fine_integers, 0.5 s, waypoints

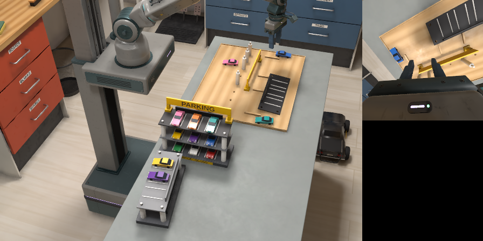R 619 287 968, 5 -2 -100, -36 -93 0, 46. Base. Camera 800 -1412 2041, -26 69 -67, 95 32 -4
61934,28733,96832,30751,-5737,894,4585,0,0,0

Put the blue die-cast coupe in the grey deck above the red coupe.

65270,40300,89439,31478,118,1078,4585,-1,-7,0
